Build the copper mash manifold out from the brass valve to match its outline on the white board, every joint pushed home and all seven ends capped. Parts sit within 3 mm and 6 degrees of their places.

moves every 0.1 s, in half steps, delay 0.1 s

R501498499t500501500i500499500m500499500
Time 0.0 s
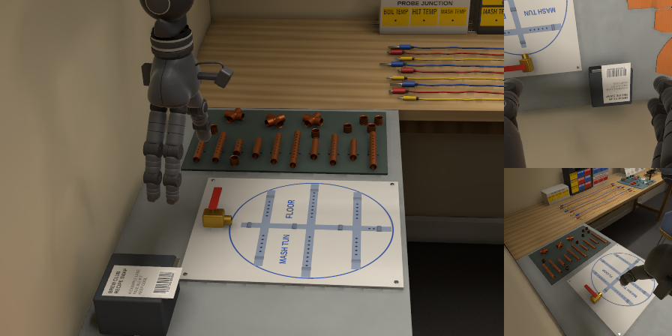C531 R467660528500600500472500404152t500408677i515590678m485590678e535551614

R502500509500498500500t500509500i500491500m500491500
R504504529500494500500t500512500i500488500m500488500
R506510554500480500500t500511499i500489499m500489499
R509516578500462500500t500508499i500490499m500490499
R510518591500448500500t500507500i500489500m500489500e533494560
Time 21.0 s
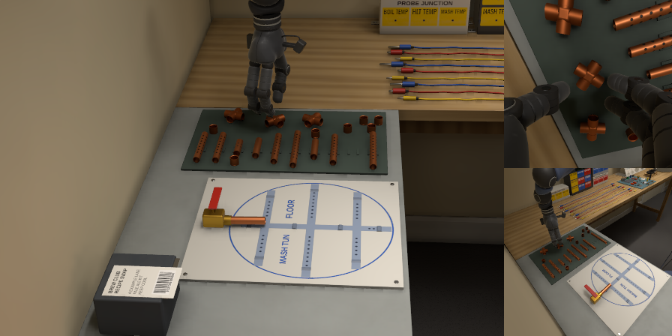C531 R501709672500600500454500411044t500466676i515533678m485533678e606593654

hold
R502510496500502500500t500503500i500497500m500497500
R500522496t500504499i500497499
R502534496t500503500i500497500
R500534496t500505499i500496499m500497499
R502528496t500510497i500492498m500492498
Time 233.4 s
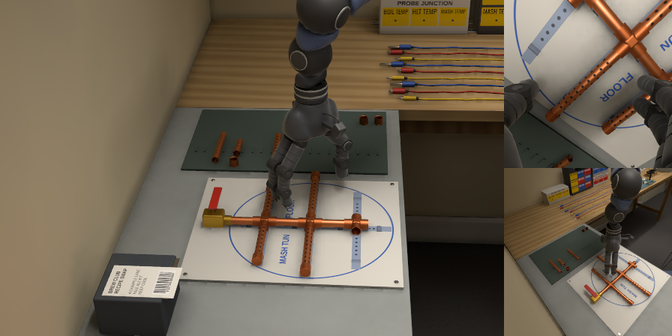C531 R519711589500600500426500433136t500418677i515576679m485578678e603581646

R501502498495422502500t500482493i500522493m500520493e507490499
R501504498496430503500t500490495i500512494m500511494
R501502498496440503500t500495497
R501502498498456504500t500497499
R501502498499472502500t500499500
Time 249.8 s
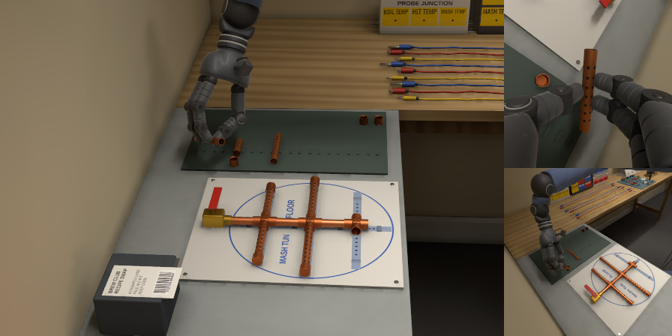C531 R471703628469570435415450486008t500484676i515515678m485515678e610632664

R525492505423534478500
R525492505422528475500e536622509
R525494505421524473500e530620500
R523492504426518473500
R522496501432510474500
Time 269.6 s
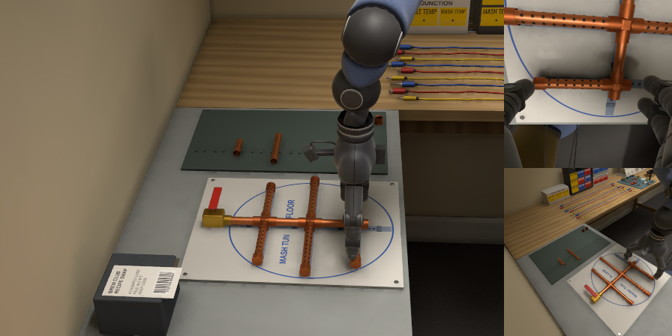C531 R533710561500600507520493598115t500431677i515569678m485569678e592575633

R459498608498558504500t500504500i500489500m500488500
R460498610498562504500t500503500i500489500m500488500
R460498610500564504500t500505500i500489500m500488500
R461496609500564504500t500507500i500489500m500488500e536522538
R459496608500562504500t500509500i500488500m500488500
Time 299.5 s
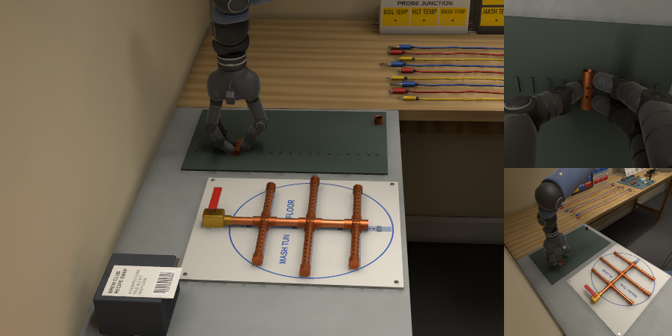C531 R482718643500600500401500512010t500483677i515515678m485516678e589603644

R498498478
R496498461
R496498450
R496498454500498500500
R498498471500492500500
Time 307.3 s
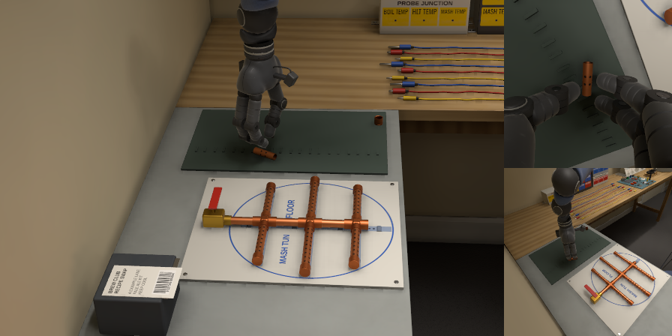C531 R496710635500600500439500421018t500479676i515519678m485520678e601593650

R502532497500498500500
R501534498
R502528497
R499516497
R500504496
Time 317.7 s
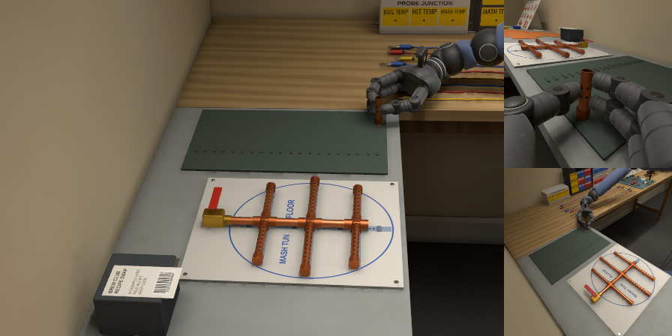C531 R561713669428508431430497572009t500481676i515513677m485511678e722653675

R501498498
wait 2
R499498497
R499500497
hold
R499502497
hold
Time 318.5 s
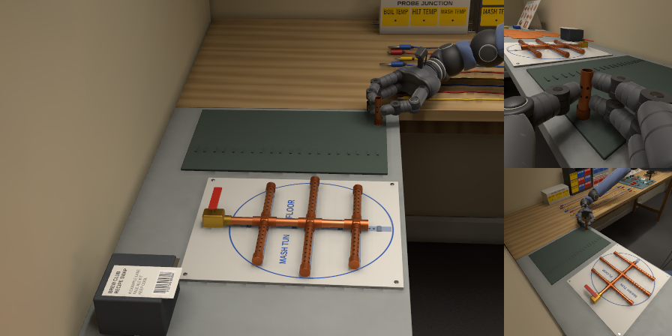C531 R561713669428508431430497572009t500481676i515513677m485511678e721653675

R502500497
R502496497
R501492498
R501482498
R500472496502500501500
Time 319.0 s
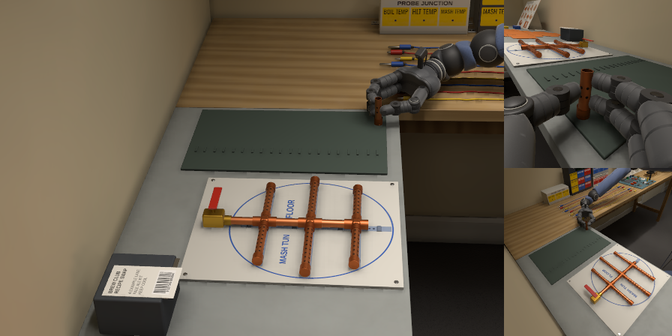C531 R561713669428508431430497572009t500481676i515512677m485511678e722653675

R500462479509500505500
R497458464517498510500e512472500
R496466450538494521500e512466500
R495478443559490530500
R495490443569486536500
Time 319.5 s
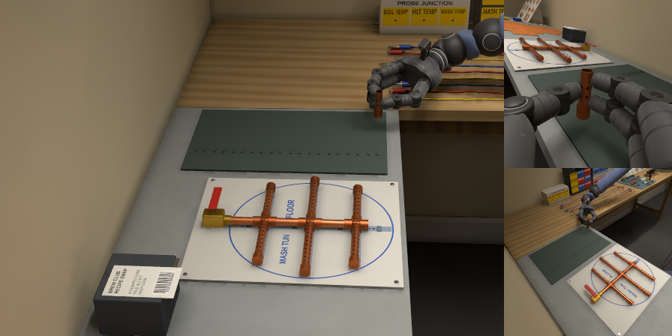C531 R561705660429516432431469565008t500481676i515512677m485511677e725646674

R496492445573482538500
R495496447574478536500
R494494449572476535500
R494494449572472535500e490476506
R497496448570468534500e486476504
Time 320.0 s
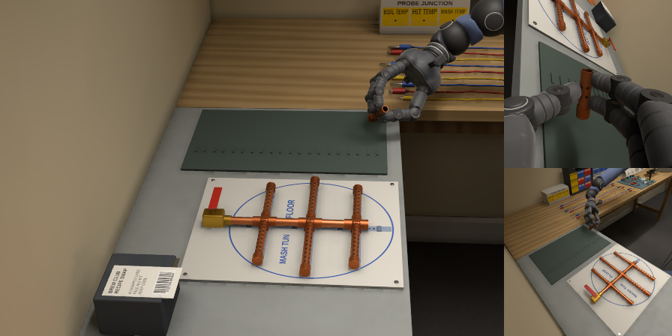C531 R559705646433536435443419514008t500481676i515512677m485511677e726640675

R495496447570466534500e484474505
R495498447568464533500
R492494448567460532500
R494496449565458531500
R494496449563454530500
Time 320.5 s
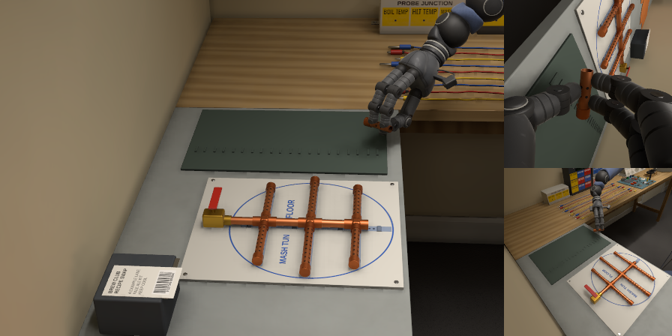C531 R558706634440554441476418448008t500481676i515512677m485511677e721634676

R495496447561452529500e465474510
R493496446562450528500e457470511
R493496446561448527500e453468511
R495498447557444525500e449470510
R494498449555442524500e441468508
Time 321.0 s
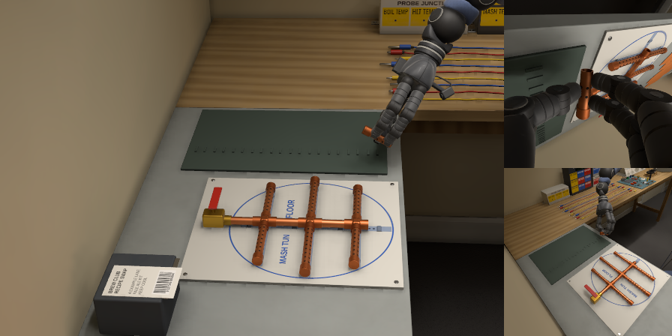C531 R557706621449570450527457414008t500481676i515512677m485511677e709626679

R495498447555440521500e436468508
R493496446553438520500e430462507
R493500446549436518500e426460505
R493496446548434517500e419456501
R495498447547432514500e416454499
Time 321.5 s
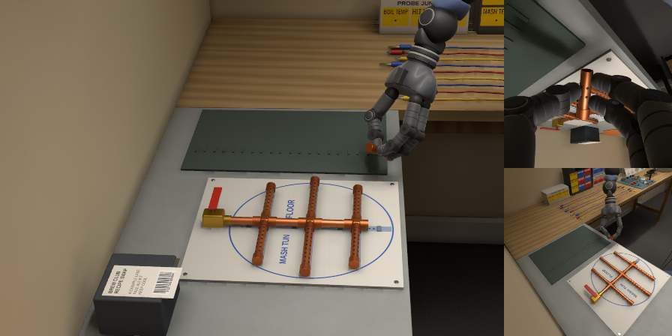C531 R556707608461583460576504435008t500481676i515512677m485511677e690616681

R495498447545430514500e412450494
R493498446542428512500
R493498446541428509500
R493498446537426507500e399446481
R495498447537424504500e394442473
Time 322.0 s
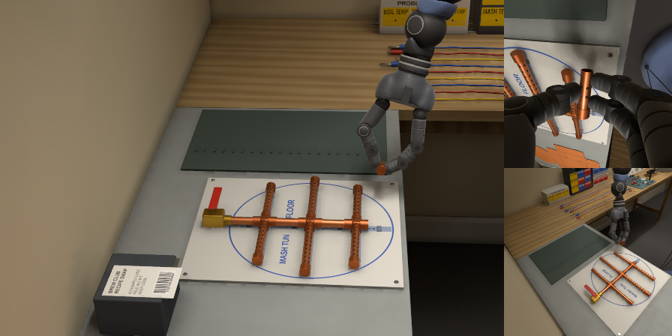C531 R555708596473592471596526493008t500481676i515512677m485511677e665602677

R495498447533424502500e394446469
R493500446531422501500e392450463
R492500448528422499500e393450457
R492500448527422497500e391448449
R495502447523420495500e394454444
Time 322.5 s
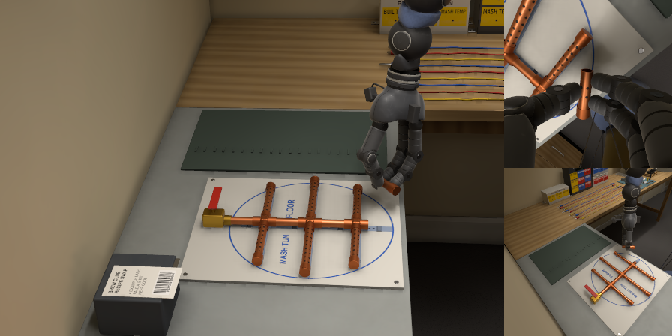C531 R553708582489598485571518568008t500481676i515512677m485511677e636588666

R493504446520420493500e393458436
R493506443517422489500i500489496m500486493
R494510440516426488500
R496522445512444491500
R496530457505468496500
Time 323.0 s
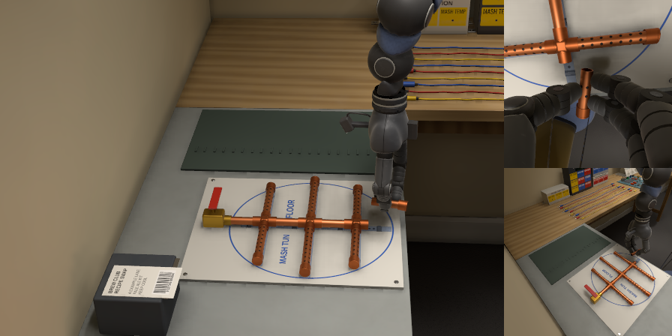C531 R552711570503600497517502598007t500481675i515512677m485510677e608579649

R499530477501486498500
R500522491
hold
hold
hold
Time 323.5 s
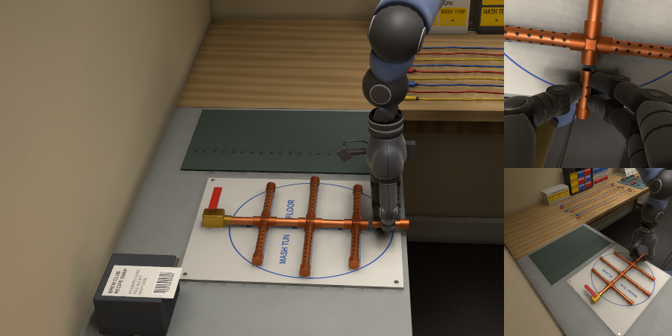C531 R552717566504600499508501600007t500481675i515512677m485510677e603582647

hold
R501500498
R498502499501500498500
R497506501502500497500
R496504500
R494502499
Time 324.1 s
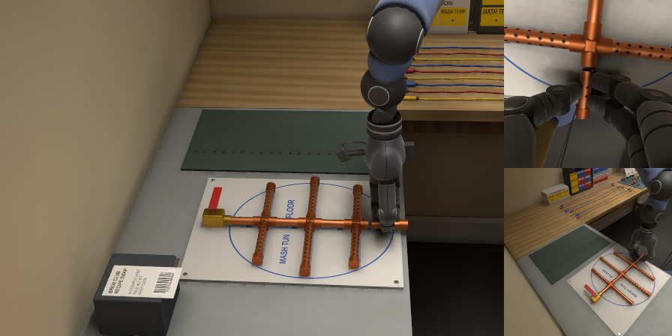C531 R551718566506600499508500600007t500481675i515512677m485510677e602583646

R493500501
R494500499
R494500499e497498496
R494500499
R492500498
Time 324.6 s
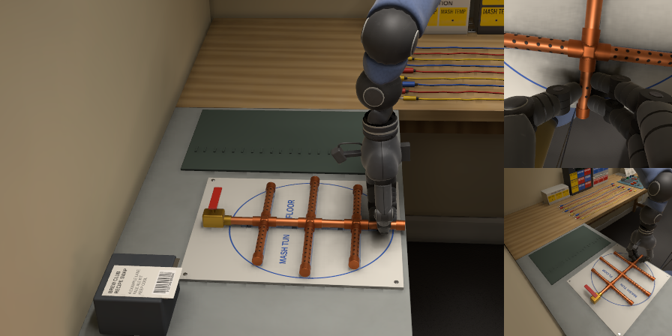C531 R549718566506600500508500600007t500481675i515512677m485510677e601582645

R492500498
R501498498
hold
R501500498
hold
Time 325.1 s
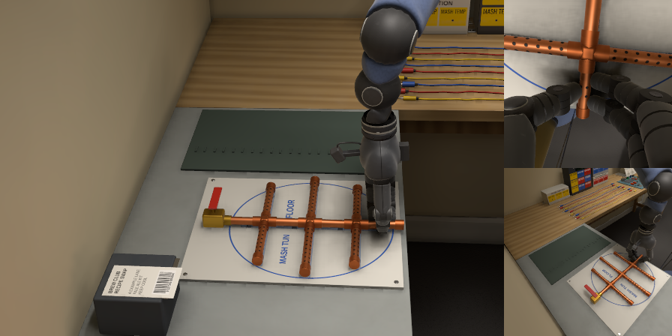C531 R549718566506600499508500600007t500481675i515511677m485510677e601582645

hold
hold
R499500497
R497500496
hold
R495500497
hold
Rt500515494m500488494
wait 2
R499500497
R499498497
R499498497
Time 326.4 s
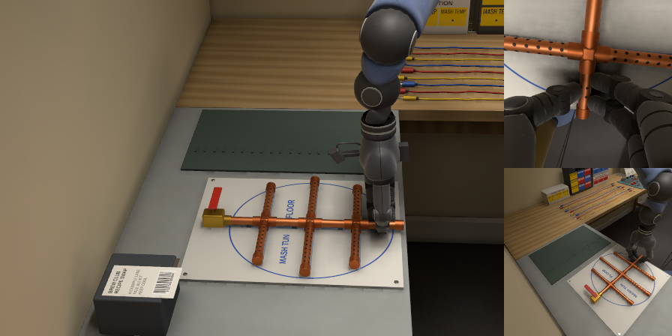C531 R549718566506600500508500600007t500481675i515511677m485510677e601582645

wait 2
Rt500508498i500494498m500494498
R499496497t500499500i500499500m500499500
Rt500499500i500501500m500502500
R499494497t500498500i500503500m500502500
R499488497t500499499
R503480495m500501500
R517472489502500501500i500504500m500505500
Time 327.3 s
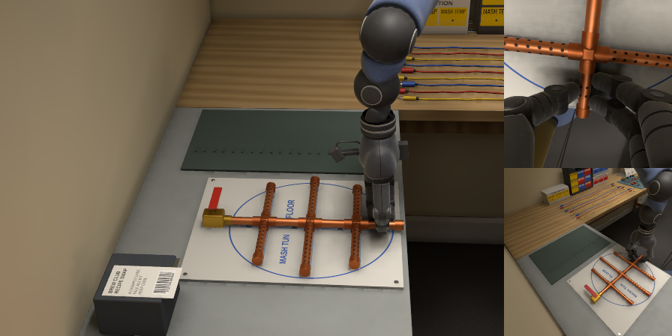C531 R549716566506600499508500600012t500478675i515515677m485512677e602581645

R537468482503502504500t500501501i500504501m500506501
R566476468501504507500i500504501m500506501
R585494458500506509500e520494509
R569516465502504505500
R537530479501502503500i500501500
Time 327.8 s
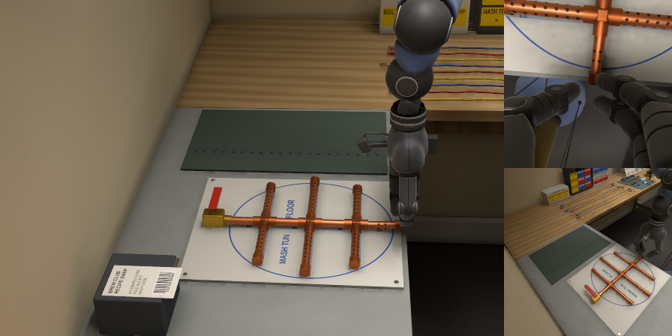C531 R564712560500600501511499599017t500479676i515519678m485519678e605577646

R512532491m500501500
R504522497
R501508498
Rt500499500
hold
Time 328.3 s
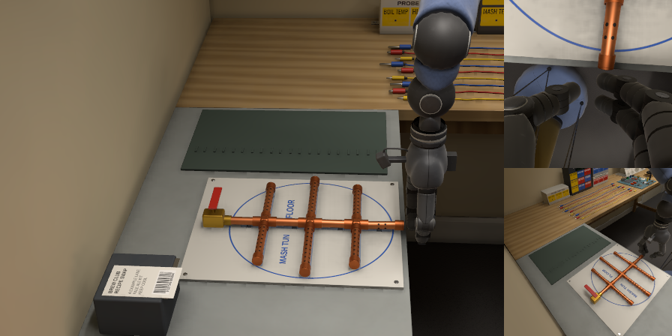C531 R566718559499600500511500599017t500479676i515519678m485520678e603581646

hold
hold
R497500498
R492500498
R489498499
R491498500
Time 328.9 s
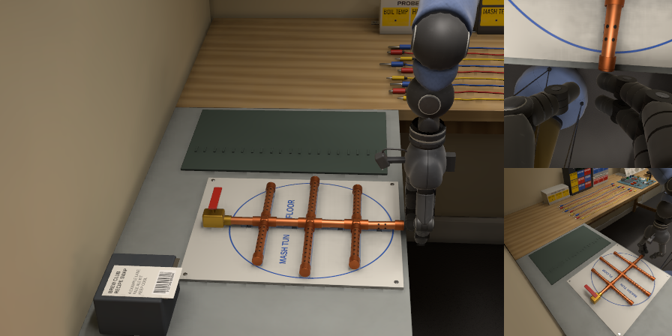C531 R565718559500600500511500599018t500478676i515519678m485520678e602581646

R491498500
R489498499
R488498498i500501500
R487498499
R487498499500500500500
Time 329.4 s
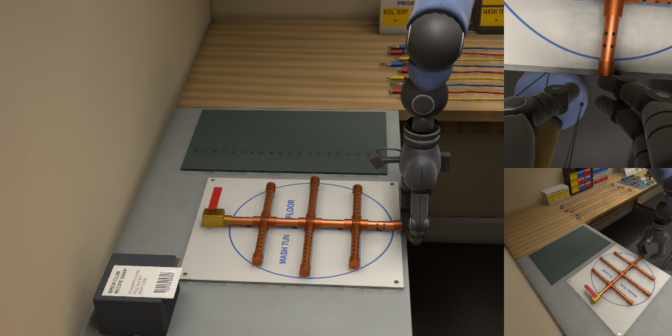C531 R563718559500600500512500599019t500478676i515520678m485520678e602582646

R484498500
R482498499
R499498497500500500500
hold
hold
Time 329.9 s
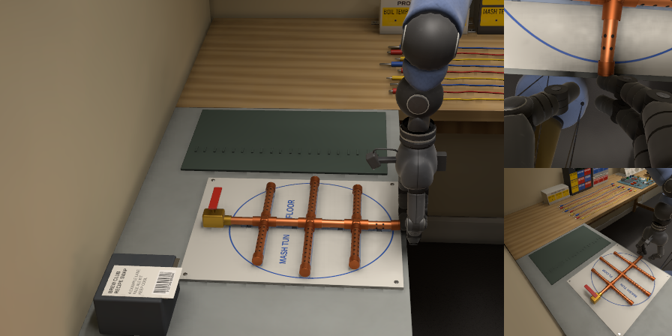C531 R563718559501600500513500599019t500478676i515520678m485520678e602582646

hold
hold
hold
R506498497501498503500
R512498495
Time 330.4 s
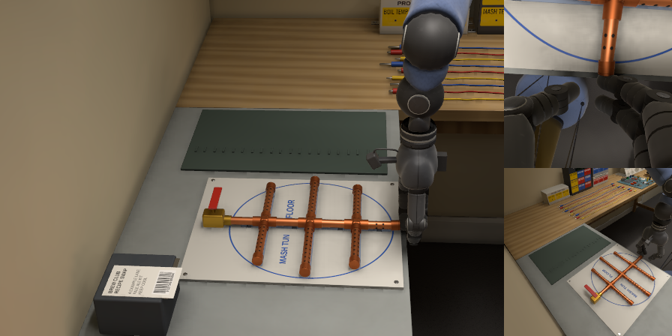C531 R563718559501600500512500599019t500478676i515520678m485520678e602582646

R518496496
R518496496
R514498496
hold
hold
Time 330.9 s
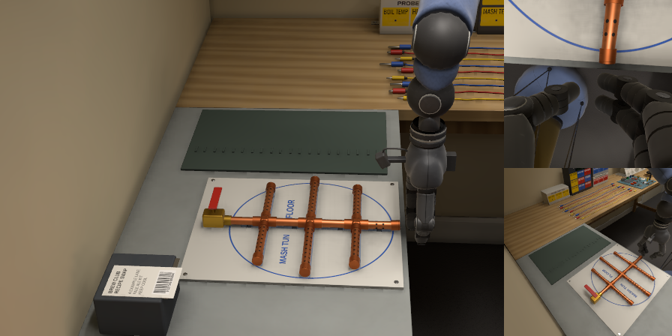C531 R566718558500600500512500599019t500478676i515520678m485520678e603582647

hold
R497498498
R494496499
R489496499
R489496499
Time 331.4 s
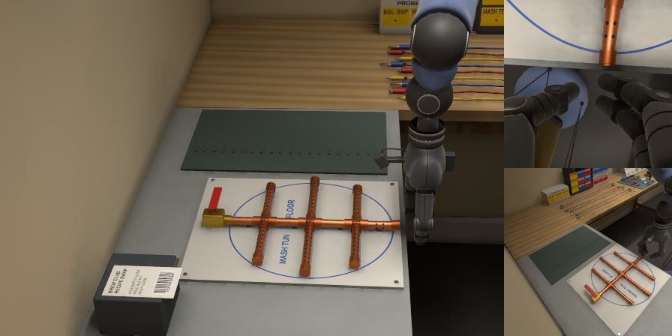C531 R565718559500600500512500599019t500478676i515520678m485520678e603582647

R489498499
R489498499
R489498499
R489498499
R487498499
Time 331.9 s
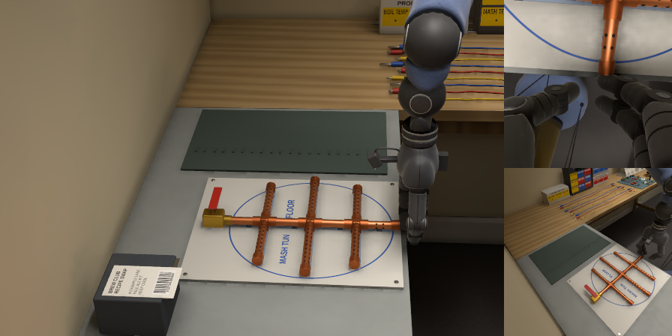C531 R562718559500600500512500599019t500478676i515520678m485520678e602582646

R484498500
R482498499500500500500
R482498499
R482498499
R481498501
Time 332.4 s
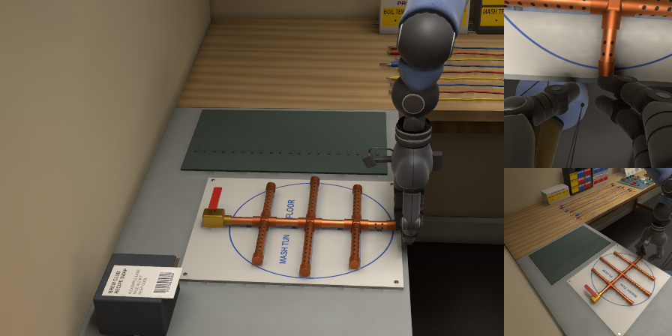C531 R560718559501600500513500599018t500478676i515519678m485520678e601583646

R481498501
R479498500
R479498500e499496497
R479498500
R478496499
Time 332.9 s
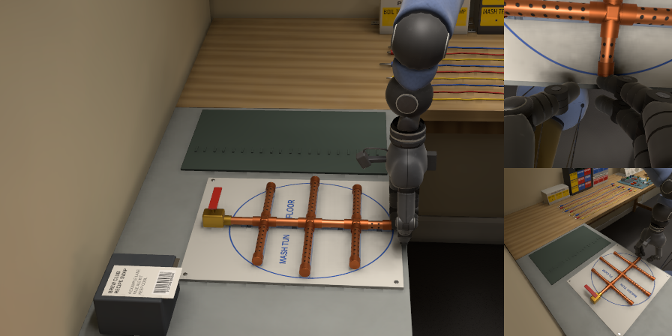C531 R558718560501600500513500599018t500479676i515519678m485520678e600582645

hold
R499498497500498500500i500501501
hold
hold
R497498498501498503500
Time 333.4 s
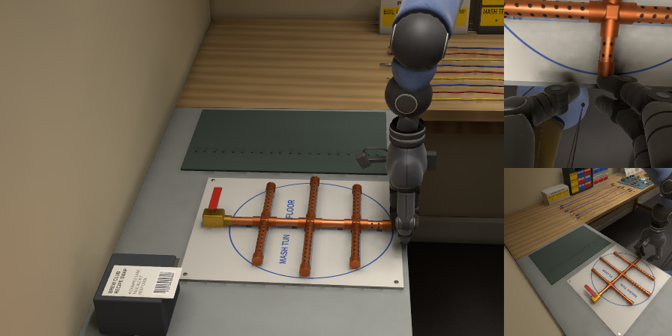C531 R559718560502600500513500599018t500479676i515519678m485520678e600582645

hold
hold
R505498496501496503500
R515496494
hold
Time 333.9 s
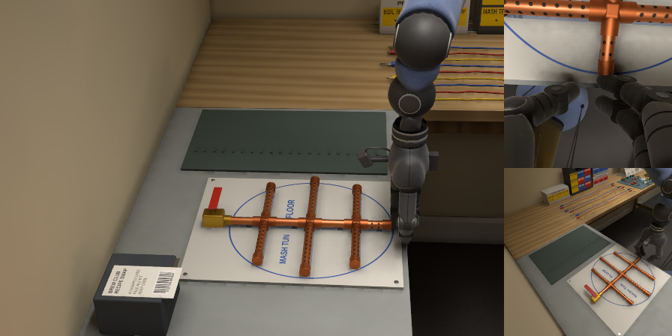C531 R560718559500600501512499599019t500479676i515520679m485520678e601582646

R506498497
hold
Ri500500499
hold
hold
R502498497
hold
R502498497
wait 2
R501488498t500495500i500505500m500505500
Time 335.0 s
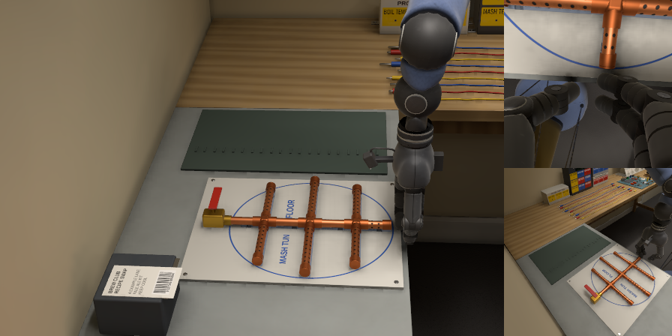C531 R561718559500600501512499599019t500479676i515520678m485520678e601582646

R499474497t500487500i500513500m500513500
R491456500t500480500i500521500m500521500
R480440503501500503500t500475500i500525500m500526500
R453424511501500510500t500473500i500527500m500528500e538452501
R427414517502500517500t500473500i500528500m500528500e540450497
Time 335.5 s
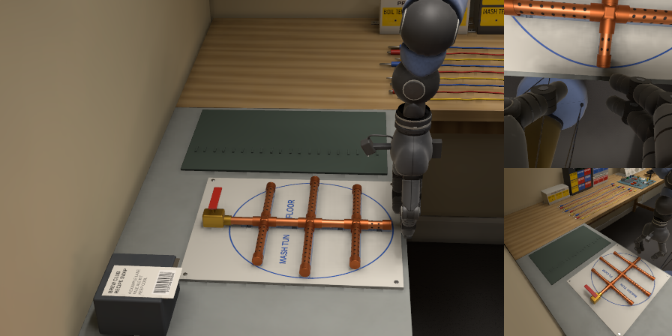C531 R558708560498600501512499599065t500455677i515543678m485543678e607574645

R409410520504500523500t500472500i500528500m500528500e539454499
R401410523503500524500t500473500i500526500m500526500e535464499
R398412523503500524500t500476500i500525499m500525499e530470499
R400414524504500525500t500483499i500517499e526474498
R408422522504500525500t500493500i500510500m500509500e520480497
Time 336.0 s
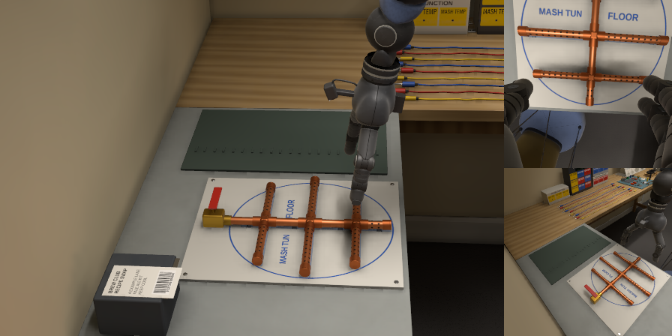C531 R533685566479598503512500599149t500413677i515585678m485585678e615564643

R419430519502500522500t500497499i500503500m500503500e514484499
R438448513501500514500t500499500e507490499
R459464507e503496499
R481484501
R494492499501500503500
